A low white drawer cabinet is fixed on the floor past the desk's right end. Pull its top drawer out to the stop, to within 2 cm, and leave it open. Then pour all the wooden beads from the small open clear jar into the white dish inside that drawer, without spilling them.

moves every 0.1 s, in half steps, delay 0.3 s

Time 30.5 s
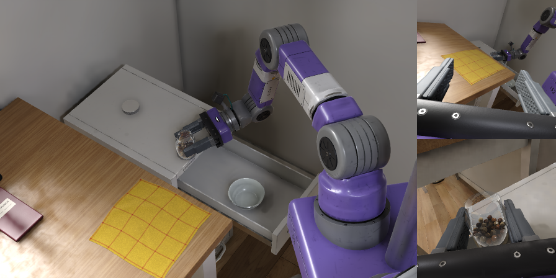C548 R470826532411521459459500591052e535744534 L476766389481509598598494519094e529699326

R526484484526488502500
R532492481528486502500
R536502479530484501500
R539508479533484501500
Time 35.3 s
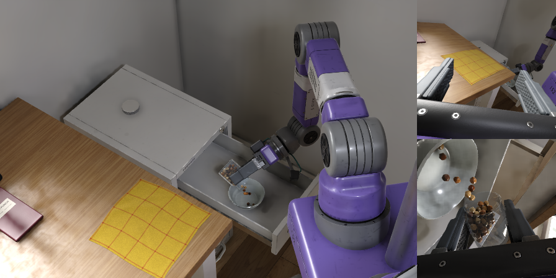C548 R504842514417536457502426433052e554746539 L476766389481509598598494519094e529699326

R508496494516494521500
R508496494516494521500
R507496493515494519500
R507498493512494517500
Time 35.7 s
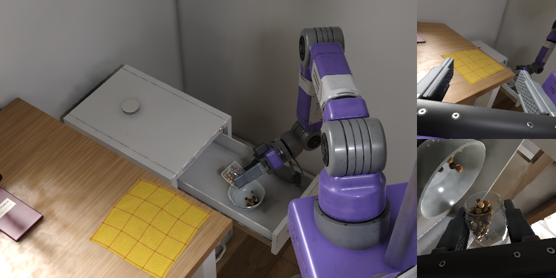C548 R506842513415529456516436425052e558749539 L476766389481509598598494519094e529699326

R507498496510496512500
R504498498507498510500
R503498497504498507500
R501500499
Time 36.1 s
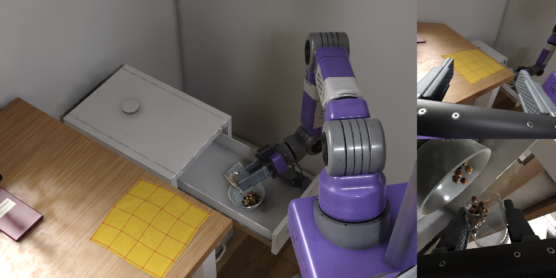C548 R507841511413522455528447420052e561753539 L476766389481509598598494519094e529699326

R500500500501500501500
hold
hold
hold
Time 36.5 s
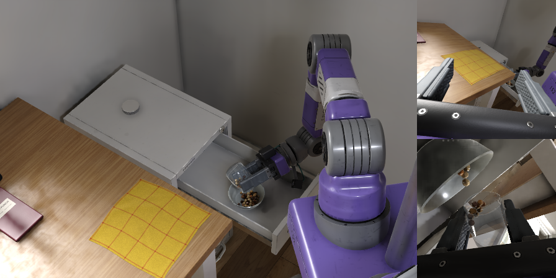C548 R508841511413520455531451419052e562754539 L476766389481509598598494519094e529699326

hold
hold
hold
hold
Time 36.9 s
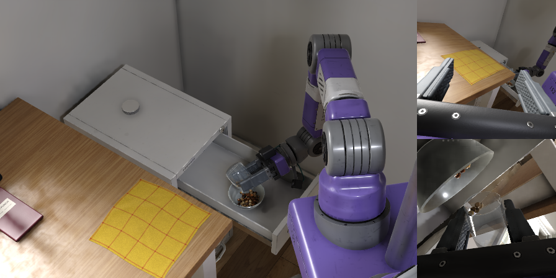C548 R508841511413520455531451418052e563754539 L476766389481509598598494519094e529699326

hold
hold
hold
hold
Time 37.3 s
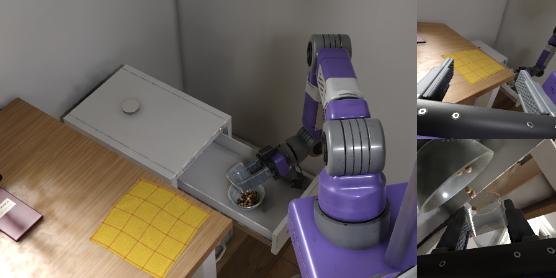C548 R508841511413520455531451418052e563754539 L476766389481509598598494519094e529699326

hold
hold
hold
hold
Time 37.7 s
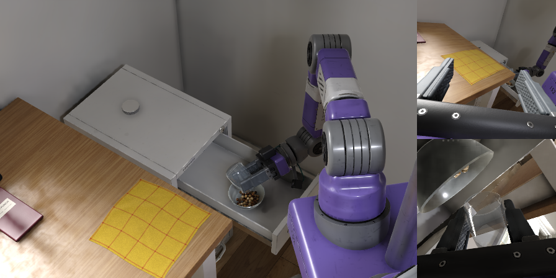C548 R508841511413520455531451418052e563754539 L476766389481509598598494519094e529699326

hold
R500496500496502496500
R499490501491504489500
R497484506483508484500
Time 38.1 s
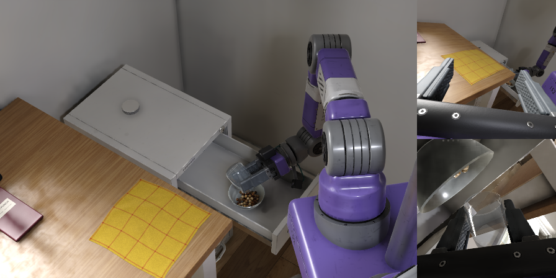C548 R508841511413520455531451418052e563754539 L476766389481509598598494519094e529699326

R495476509475510479500
R489472514465514476500
R482470519457518473500
R477472525451520473500
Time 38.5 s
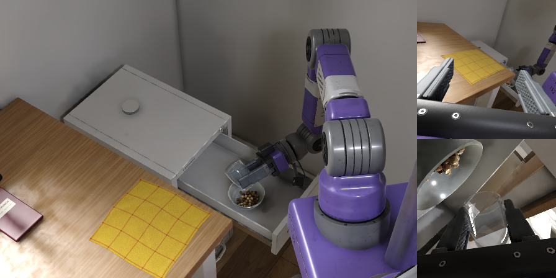C548 R507838512413524457522441422052e562751539 L476766389481509598598494519094e529699326

R474474528450520475500
R470478529448520479500
R467480529450520480500
R465482531449520482500
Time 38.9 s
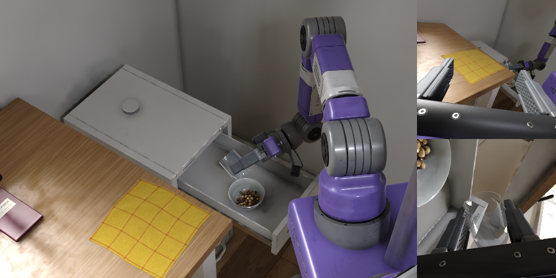C548 R503832516412528460499417445052e558742539 L476766389481509598598494519094e529699326

R465482531446520482500
R464484529446520482500
R463486528447520483500
R463486528446518485500
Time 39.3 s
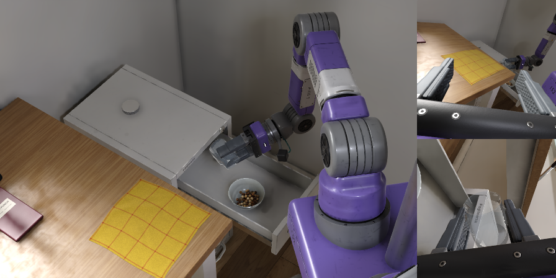C548 R496828523411526463480404482052e553738539 L476766389481509598598494519094e529699326

R461488527446518485500
R462488522444516483500
R462488519444516483500
R462488517444514483500
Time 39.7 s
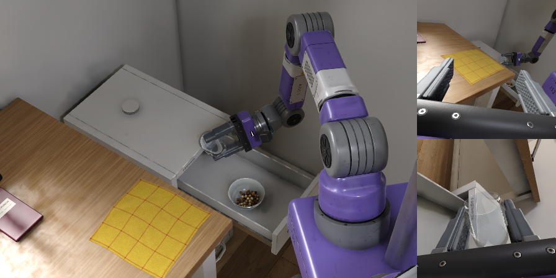C548 R488825529409523465468408524052e550738538 L476766389481509598598494519094e529699326

R464488515444512483500
R466490512444510480500
R469492509446510479500
R469494507446508479500
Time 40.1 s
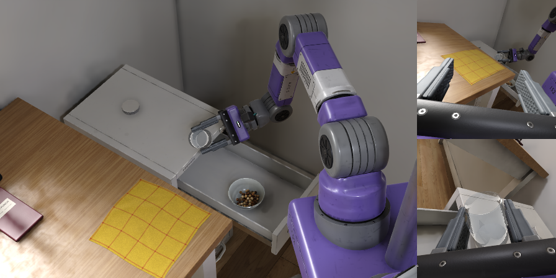C548 R480822533408520467462431562052e546738537 L476766389481509598598494519094e529699326

R472498504446506479500
R476504499453504480500
R480510498460502481500
R484518496471502487500
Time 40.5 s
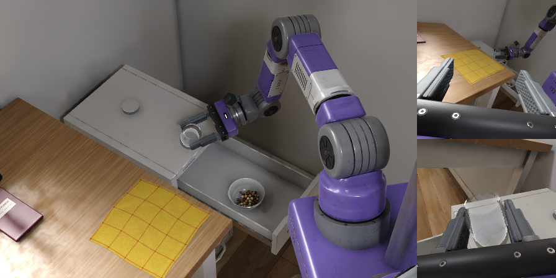C548 R473821535409520464459468586052e542738536 L476766389481509598598494519094e529699326

R489524495481500491500
R491524497491500495500
R494518497497500497500
R499510499
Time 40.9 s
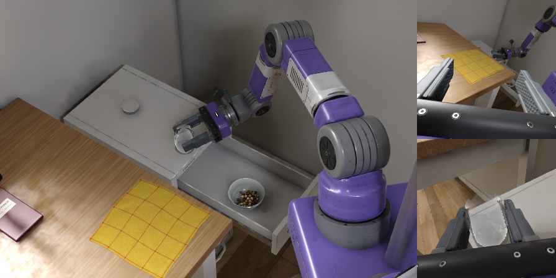C548 R469824534411520460459497591052e538741535 L476766389481509598598494519094e529699326

hold
R500502500
hold
R500502500500500500523
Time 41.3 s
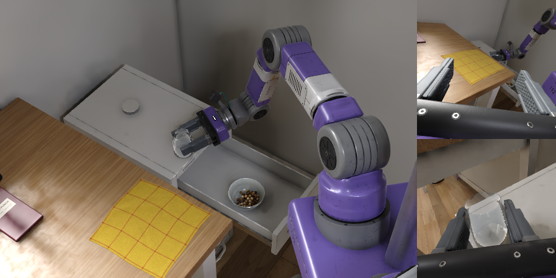C548 R468827534411521459458500591052e537745535 L476766389481509598598494519094e529699326

hold
hold
hold
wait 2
R501500501500500500506
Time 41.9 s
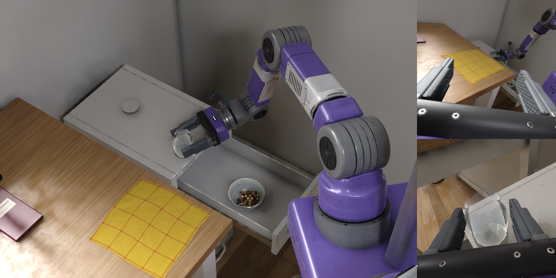C548 R468827534411521459458500591073e537745535 L476766389481509598598494519094e529699326

R507498504
R517494508500500500512
R533488515
R547480523500500497500
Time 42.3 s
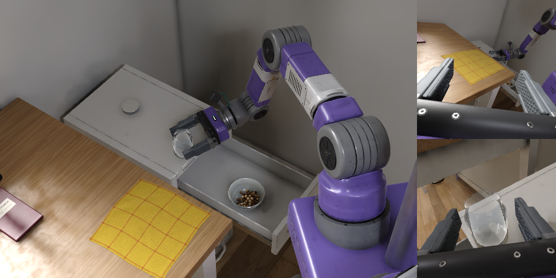C548 R468827534411521459458500591081e537745535 L476766389481509598598494519094e529699326

R559466528503500494500
R563452529504500490500
R557442527508500483500
R544440520512500476500
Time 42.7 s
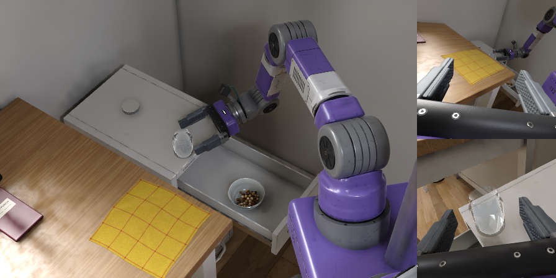C548 R476823538411522459458501591093e540742536 L476766389481509598598494519094e529699326

R530448515512500476500
R520460508509498479500
R510476504505498486500
R506486503503500491500
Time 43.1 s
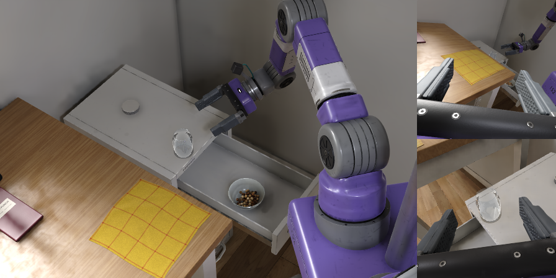C548 R488811543415537462459500591093e544724534 L476766389481509598598494519094e529699326

R501494501501500496500
hold
hold
hold
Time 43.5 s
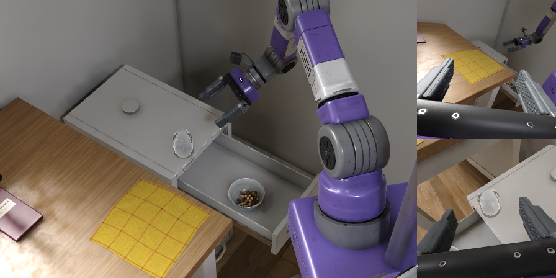C548 R490806544419547463459501591093e544713531 L476766389481509598598494519094e529699326

hold
hold
hold
hold
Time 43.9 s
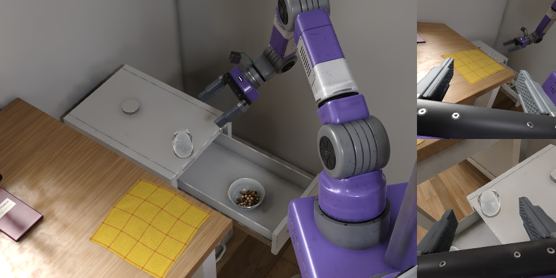C548 R490806544420547463459501591093e544713530 L476766389481509598598494519094e529699326

hold
hold
hold
hold
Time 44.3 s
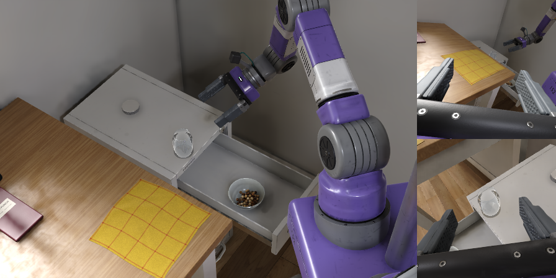C548 R490806544420547463459501591093e544713530 L476766389481509598598494519094e529699326

done
